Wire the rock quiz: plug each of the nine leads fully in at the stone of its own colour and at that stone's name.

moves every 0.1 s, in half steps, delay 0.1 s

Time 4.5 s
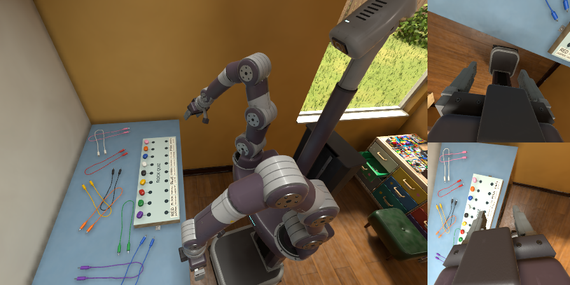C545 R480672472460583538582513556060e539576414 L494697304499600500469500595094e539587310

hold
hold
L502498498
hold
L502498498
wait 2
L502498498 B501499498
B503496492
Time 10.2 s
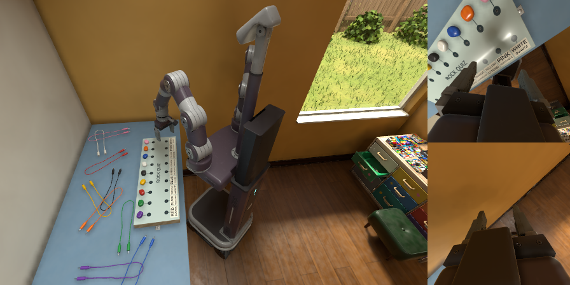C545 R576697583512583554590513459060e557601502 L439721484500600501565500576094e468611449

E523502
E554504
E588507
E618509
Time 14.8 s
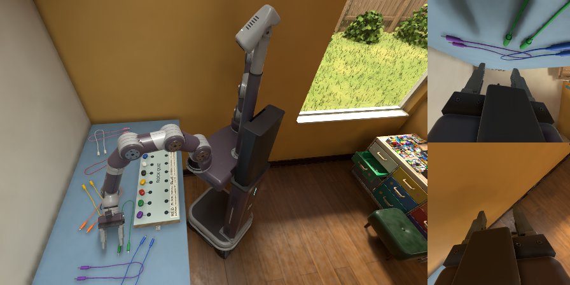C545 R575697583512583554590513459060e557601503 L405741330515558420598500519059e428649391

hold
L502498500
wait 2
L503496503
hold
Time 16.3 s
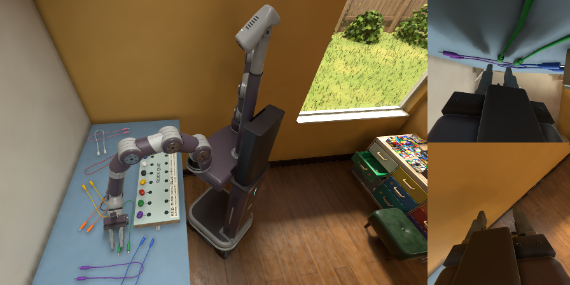C545 R575697583512583554590513459060e557601503 L406753332516557419598500519028e425659391

L502516500
L502512500
L500508500
L502506502
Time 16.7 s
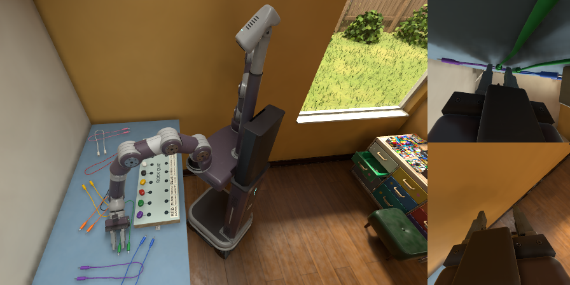C545 R575697583512583554590513459060e557601503 L406756332515557419598500519028e425661391

hold
hold
hold
L502502500502500500472
hold
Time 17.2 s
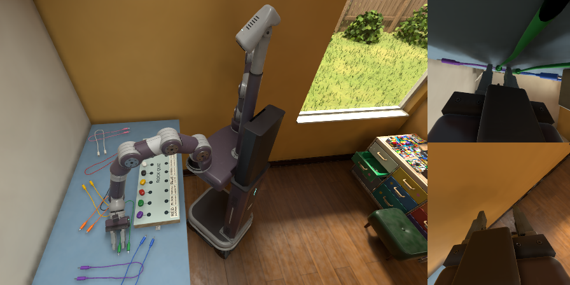C545 R576697583512583554590513459060e557601503 L406756333515557419598500519017e425662391

L500500500
R500498500
hold
hold
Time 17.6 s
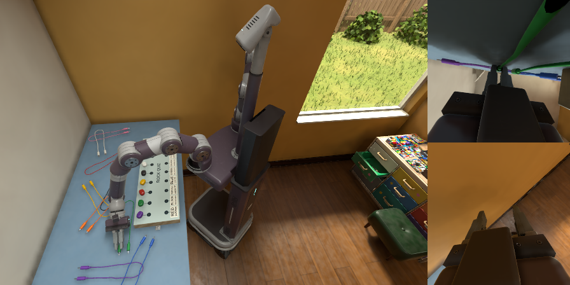C545 R576697583512583554590513459060e557601503 L406756333515557419598500519011e425661391

hold
L501472506504500501500
L502444519509498504500
L503430550524492512500
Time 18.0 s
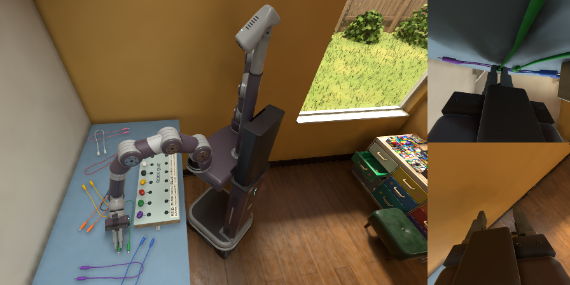C545 R575696582512583554590513459060e557601503 L406751334515560421598501519011e426655392

L506434581539488517500
L505440604547486521500
L505446614548486521500
L506452616550486522500
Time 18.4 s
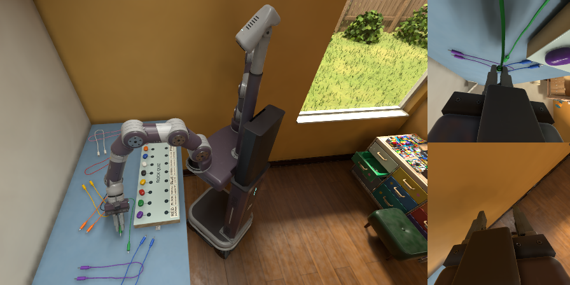C545 R576697583512583554590513459060e557601503 L407739354510582443596508528011e435633399

L508452619552486522500
L509454615551488520500
L508458609547488519500
L506462600545488518500
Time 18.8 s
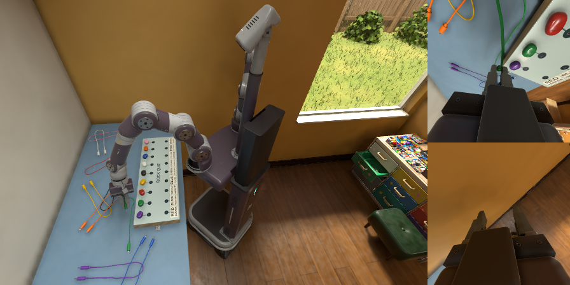C545 R576697583512583554590513459060e557601503 L409730377500596474591511540011e446618404

L507464594543490518500
L510468582539490517500
L513474571537490517500
L518482547536492514500
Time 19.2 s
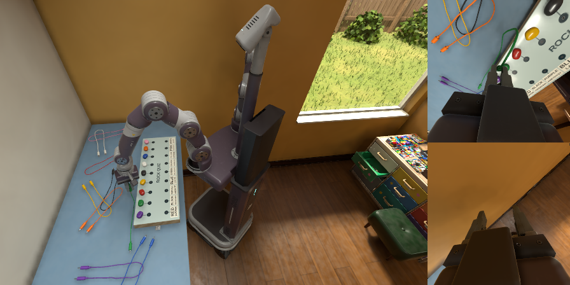C545 R576697583512583554590513459060e557601503 L411723394489599500587510549011e456610407

L526492522532494513500
L533500499530494513500
L541506483528492513500
L550512468531492515500
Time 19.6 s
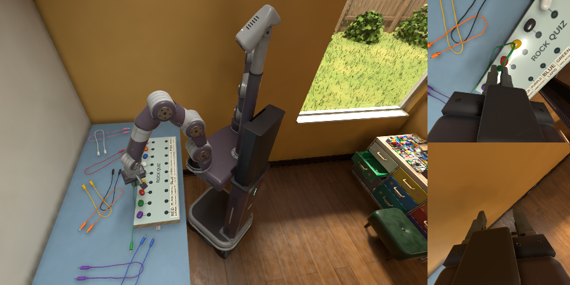C545 R576697583512583554590513459060e557601503 L417723395479596520583506555011e462610401

L558520460533490516500
L559538458535490516500
L554552463533492516500e507558397
L534556475522494511500e497558413
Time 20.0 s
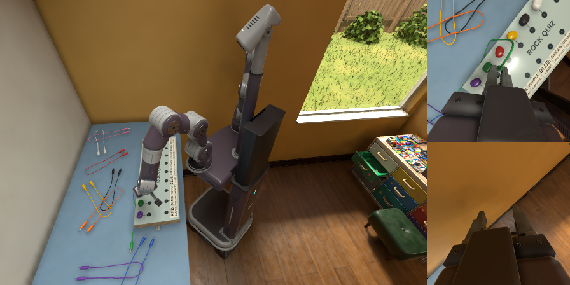C545 R576697583512583554590513459060e557601503 L429731387466584542579501562011e466619384

L515548489509498504500
L502530500
L500510502498500500500
hold
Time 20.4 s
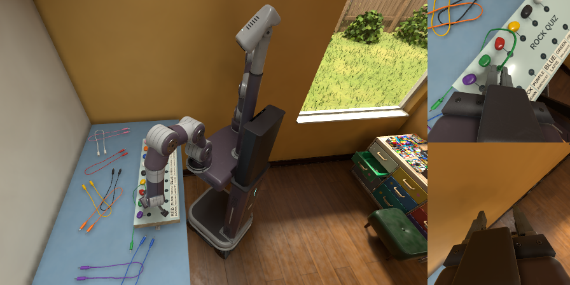C545 R576696583512583554590513459060e557601503 L431738385464582545578500562011e464625377

hold
hold
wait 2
L498500502
hold
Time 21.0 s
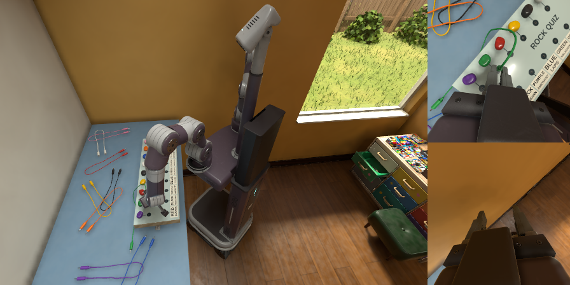C545 R576696583512583554590513459060e557601503 L431737385464582545578500563011e464625377

hold
hold
L502510498
L503520497
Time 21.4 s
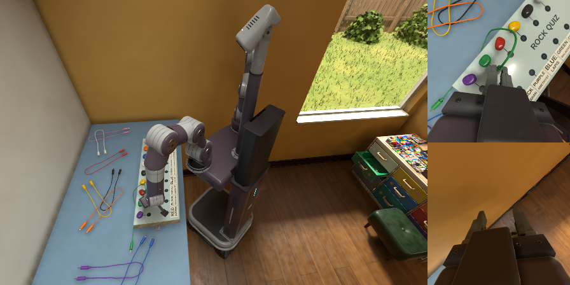C545 R576696583512583554590513459060e557601503 L431738385464582545578500563011e464625376

L503520497
L502514498
L502510500
L500510500
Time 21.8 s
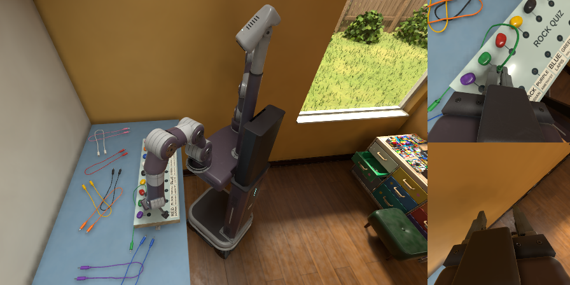C545 R576696583512583554590513459060e557601503 L431741385464582545578500563011e463628375

L500510500
L500508500
L500506502
hold
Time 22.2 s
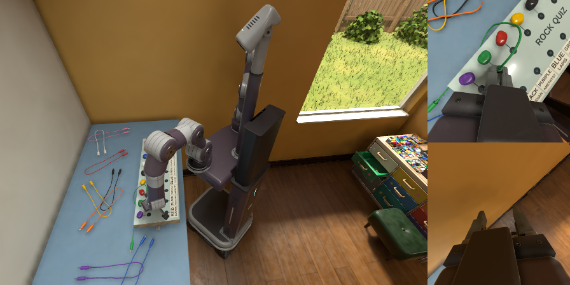C545 R576696583512583554590513459060e557601503 L431743384464582545578500563011e463630374

hold
L500512502
L500520502
L500522502
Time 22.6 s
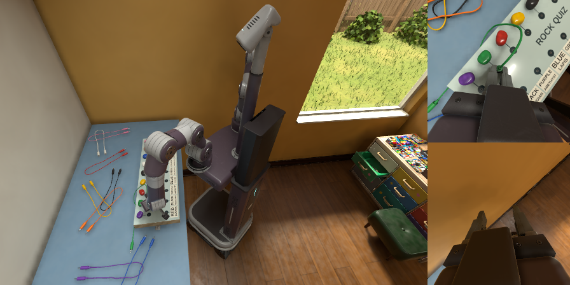C545 R576697583512583554590513459060e557601503 L431745384464582545578500563011e462631373

L500524502
hold
hold
hold
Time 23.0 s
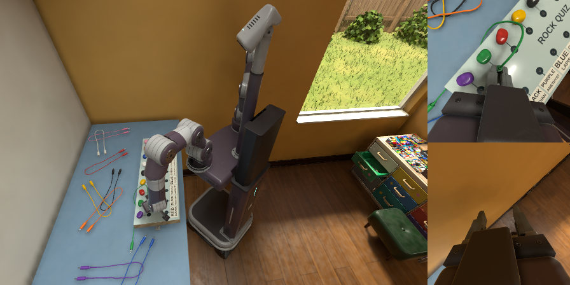C545 R576697583512583554590513459060e557601503 L431746384463581545578501563011e462633372

L498506502
L500498502
L500496502
hold
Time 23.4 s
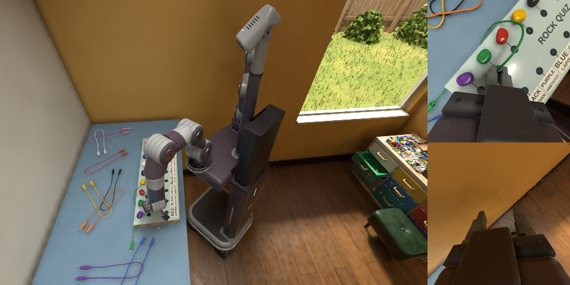C545 R576696582512583554590513459060e557601503 L431746384464582545578500563011e462632373

hold
hold
L500496502500500500514
hold
hold
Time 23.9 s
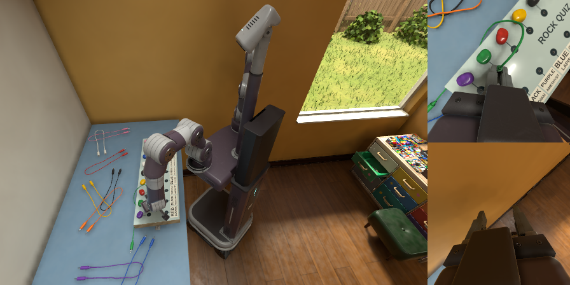C545 R576696583512583554590513459060e557601503 L431746385465582544578500563025e462631373

hold
L502496498
L509482490
L514464483
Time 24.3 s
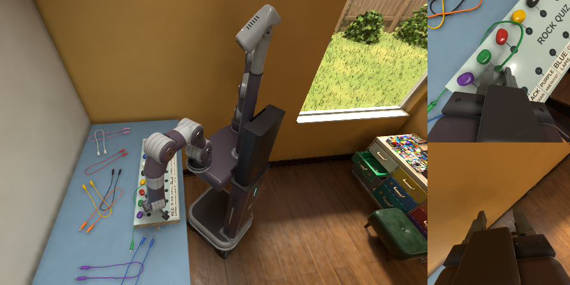C545 R576696583512583554590513459060e557601503 L432744384464582545578500563025e463630373

L517442479
L516428483
L511422488
L508424492
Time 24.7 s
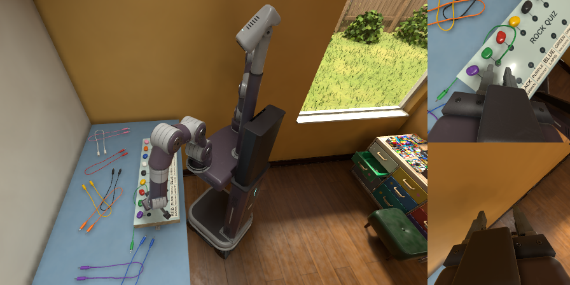C545 R576696583512583554590513459060e557601503 L435730380464582544578500563025e470620378

L505440495
L502458498
L500478500
hold
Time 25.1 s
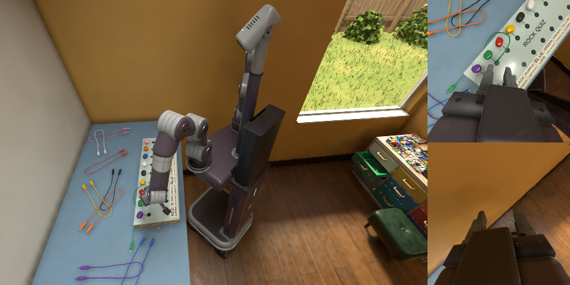C545 R576696583512583554590513459060e557601503 L436721379464582544578500563025e474614384

hold
hold
L500498500 B497503500
B489510500
B477519499
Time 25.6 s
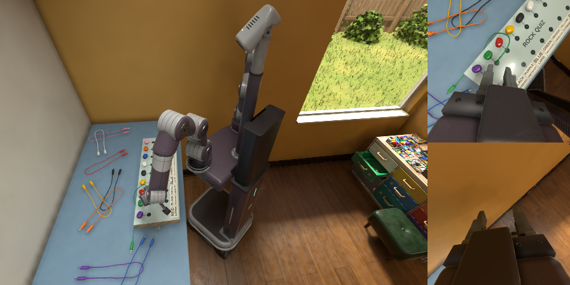C545 R576697582512584554590513459060e558601500 L436721378464582544578500563025e474614381

B466529498
B459535498
B456537499
B458535499
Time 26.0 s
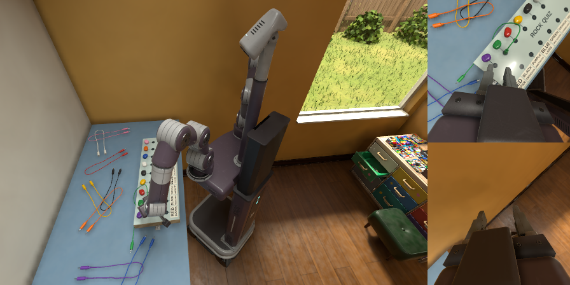C545 R579696562512583554590513459060e561601480 L439721359464582545578500562025e477614361

B465530498
B475521499
B487511500
hold
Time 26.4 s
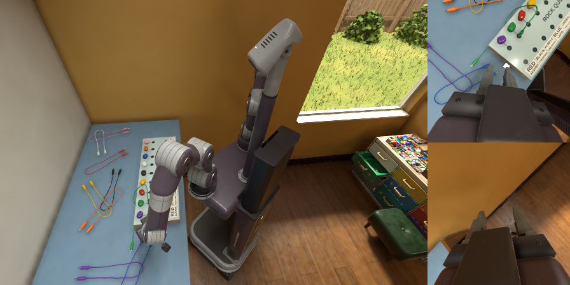C545 R583696544512583554590514458060e564601465 L441721341465582545578500562025e479614347

hold
hold
hold
hold
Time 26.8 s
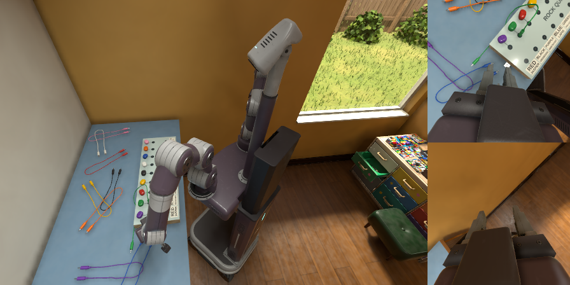C545 R582697546513583554590513458060e563601465 L441721343465582545578500562025e479614347

hold
hold
hold
L487502503485504493500
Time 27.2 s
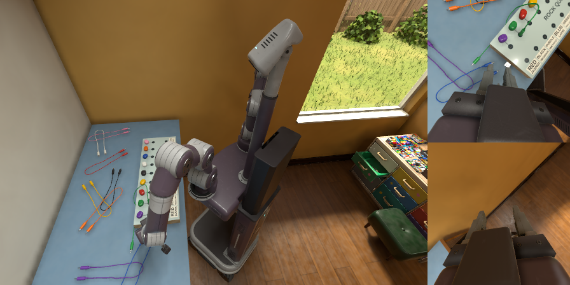C545 R582696545513583554590513458060e563601465 L441721342465582545578500562025e479614347

L477508503469510485500
L468510505456516478500
L464512506450516477507
L462508504453514479500
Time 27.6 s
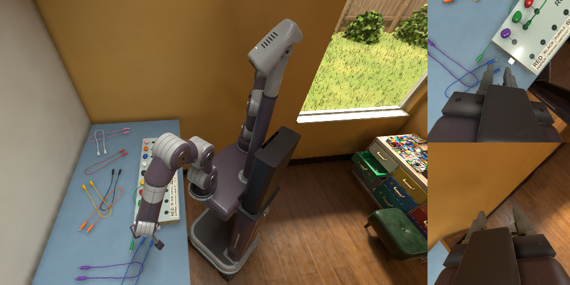C545 R582696545513583554590513458060e563601465 L436723343478594526583504555025e473610357

L471506504461512483509
L475506501466510486500
L480506500472508488508
L482504500474508488500
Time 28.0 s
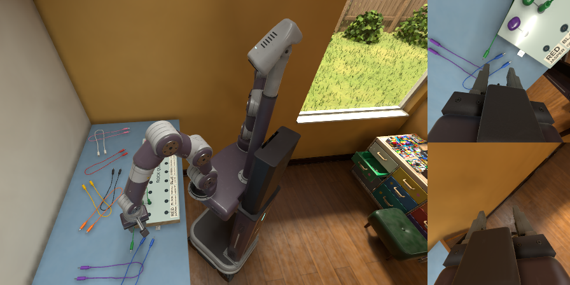C545 R582696545513583554590513458060e563601465 L430724344491600500589508546049e467610364

L481504502474508488511
L479506502472508488500
L477506501468508487500
L471508502459512483500
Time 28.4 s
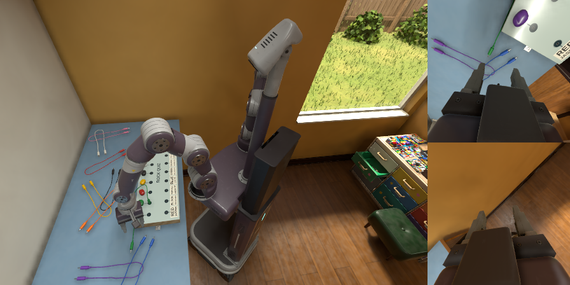C545 R582697545513583554590513458060e563601465 L425726344499598482592508539060e461612369

L465510502451514479500
L456510503444518475500
L454510502442518477500
L461508502453514481500
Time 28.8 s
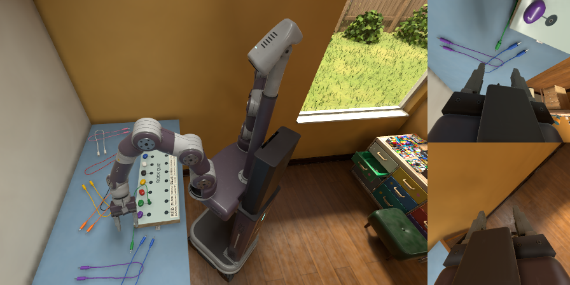C545 R582697545513583554590513458060e563601465 L417728345510585448597504526060e447623380

L475506503468510487500
L490502500481506492500
L498500500
L500500498498502500500
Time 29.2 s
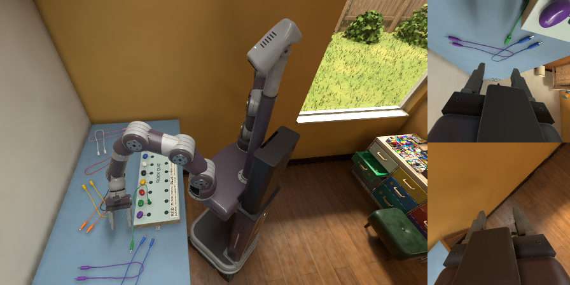C545 R582697545513583554590513458060e563601465 L412729345514571431598500519060e441630384

hold
hold
L502498500
hold
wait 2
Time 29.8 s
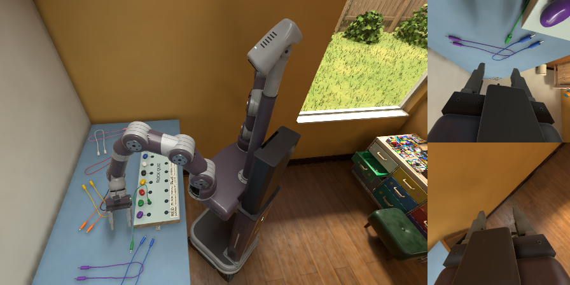C545 R582697545513583554590513458060e563601465 L412729345513571431598500519060e441630385

L502498498
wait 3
L521528478500502500468
L538560457500506500500
L538584457500508500500
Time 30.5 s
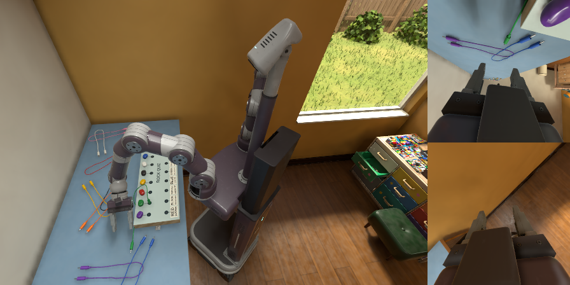C545 R582697545513583554590513458060e563601465 L415733342513571430598500518042e440630384

L525590471500510500500
L514580485500510500500
L506560491500508502500
L503540497502506502500
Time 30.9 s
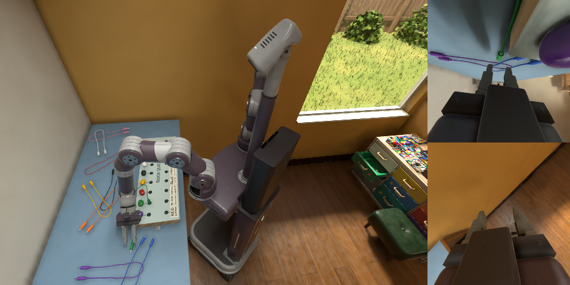C545 R582696545513583554590513458060e563601465 L420751337508570429599499511028e434645379

L502528498
L502520500
L500512500
L500508500
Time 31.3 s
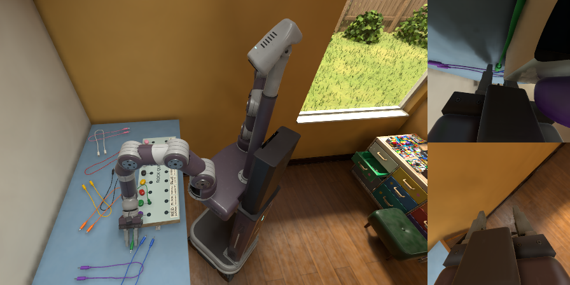C545 R582697545513583554590513458060e563601465 L420756337507571430600500510028e433649379

L502506500
hold
L502502500500500500500
hold
hold
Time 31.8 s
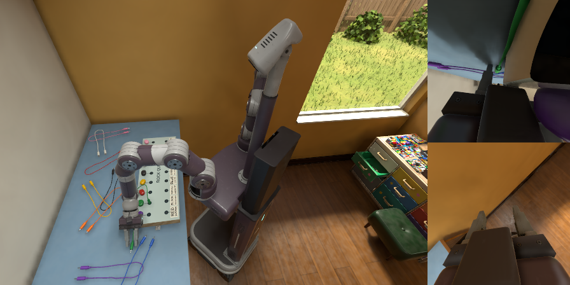C545 R582697545513583554590513458060e563601465 L420757336507570429600500510028e433649379

L502502500500500500472
hold
hold
hold
hold
